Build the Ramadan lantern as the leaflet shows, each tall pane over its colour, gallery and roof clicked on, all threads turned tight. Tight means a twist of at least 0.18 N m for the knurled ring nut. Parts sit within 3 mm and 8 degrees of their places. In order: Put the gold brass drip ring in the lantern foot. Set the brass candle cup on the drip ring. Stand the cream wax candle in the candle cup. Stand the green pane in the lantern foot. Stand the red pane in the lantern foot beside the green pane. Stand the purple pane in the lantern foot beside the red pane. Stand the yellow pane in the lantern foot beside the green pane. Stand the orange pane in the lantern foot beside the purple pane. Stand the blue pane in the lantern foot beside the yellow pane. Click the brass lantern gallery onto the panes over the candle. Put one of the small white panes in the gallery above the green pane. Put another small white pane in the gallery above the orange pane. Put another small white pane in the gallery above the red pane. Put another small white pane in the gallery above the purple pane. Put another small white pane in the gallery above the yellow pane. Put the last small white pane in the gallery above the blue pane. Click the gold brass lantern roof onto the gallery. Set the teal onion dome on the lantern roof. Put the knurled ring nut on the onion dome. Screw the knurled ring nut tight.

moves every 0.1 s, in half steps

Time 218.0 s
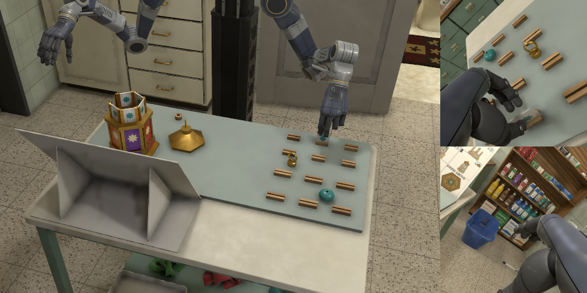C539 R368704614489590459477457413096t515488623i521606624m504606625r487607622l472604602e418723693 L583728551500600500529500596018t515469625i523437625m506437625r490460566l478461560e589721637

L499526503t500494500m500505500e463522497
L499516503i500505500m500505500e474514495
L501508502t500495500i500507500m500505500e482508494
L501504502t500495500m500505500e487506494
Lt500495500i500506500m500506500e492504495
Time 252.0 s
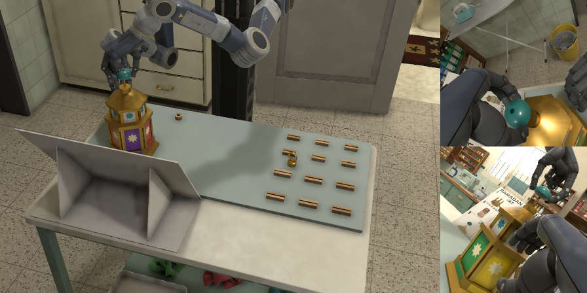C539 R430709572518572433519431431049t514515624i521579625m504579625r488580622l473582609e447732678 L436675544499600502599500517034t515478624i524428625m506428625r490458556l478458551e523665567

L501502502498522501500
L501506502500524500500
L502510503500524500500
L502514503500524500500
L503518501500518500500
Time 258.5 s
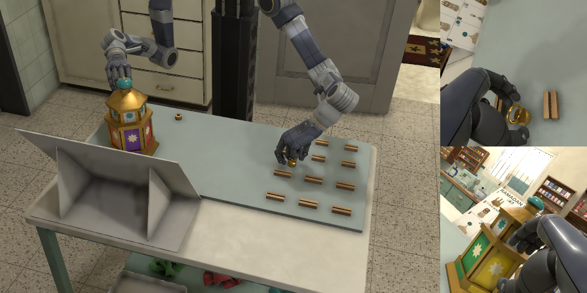C539 R431709572518572433519431431049t514515624i521579625m504579625r488580622l473582609e447732678 L556736526500600500598500519039t515480624i523426626m506426625r490460566l479461560e588708599

L499514503t500491500i500510500
L498506501t501483496i500509498m500508498r500500499l500500499
L498504501t500495500i500504500m500504500r499500500l501500500
Lt501489497i499507498m500506498r500500499l500500499
Lt503474490i498516495m499514494r500500497l500500498
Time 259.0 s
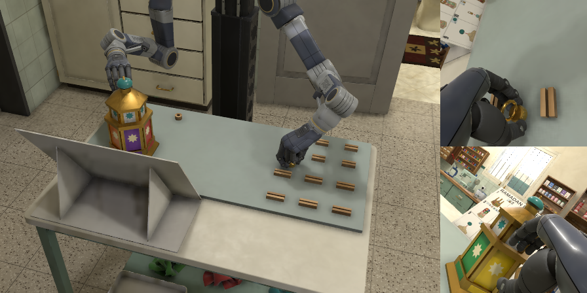C539 R431709572518572433519431431049t514515624i521579625m504579625r488580622l473582609e447732678 L556738526500600500598500519018t515470624i524436626m507436625r490460565l479461559e588709600

Lt505462481i497522491m499520490l501500497
Lt504468485i497518493m499515493r500500497
Lt503472488i497517494m499514494r500500497l501499498
L500494504t502477491i498515495m499512495l500500498
L499488503t502481493i498513496m500510496r500500497l500500498
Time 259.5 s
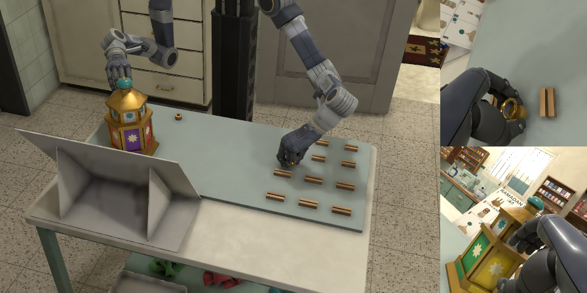C539 R431709572518572433519431431049t514515624i521579625m504579625r488580622l473582609e447732678 L556738526500600500598500518015t515467623i524437625m506438625r490460561l479460555e588709600

L494478501500498500500t501489497i499509498m500506498l500500498
L488470503t500494499i498506499m500504499r500499497l500499498
L469460507499494498500t500496499i499505499m500503499l500499498e502496496
L445450510499486498500t500496499i499504499m500501500e497498495
L426442513500482500500t501496499i499503499r499498500l500499499e489500490
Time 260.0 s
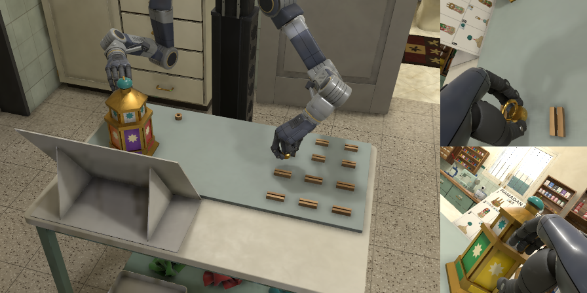C539 R431709572518572433519431431049t514515624i521579625m504579625r488580622l473582609e447732678 L549729527501600500597499524017t515470624i524437626m506438625r490459557l479459552e588708598

L414436513499480503500r499499501l500500501
L408436514500480500500
L406438516500478500500t501495499i499504499
L406440516500478500500t501493498i499505498m500502499
L406440516500478500500r500499499l500499499
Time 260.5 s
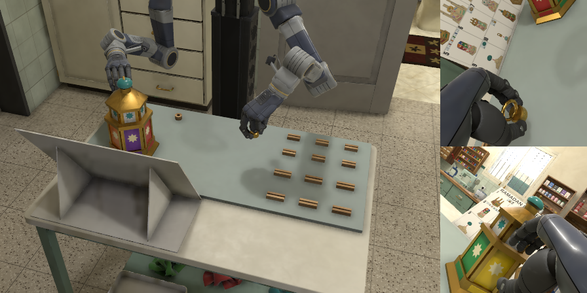C539 R431709572518572433519431431049t514515624i521579625m504579625r488580622l473582609e447732678 L525713531500600500590500543018t515470624i523437626m506437625r490458558l478459553e582707591

L406440516500478500500e472470451
L405442514499478503500t501490497i499507498m500503498
L403442515499476503500t501487496i499508498m500505498r500500499l501500499
L404442517500476500500
L404444517500478500500t501487496i499509497r500499499l500500499
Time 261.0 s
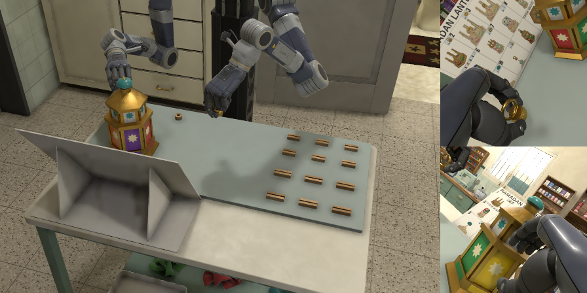C539 R431709572518572433519431431049t514515624i521579625m504579625r488580622l473582609e447732678 L499697535500600500579500561016t515469624i524437625m506438625r490458557l478459552e570697577

L403446515500478500500r500499499
L403446515498476501500t501488497e427440454
L403446518498476501500
L403446518501478502500
L402450516501478502500i498507498
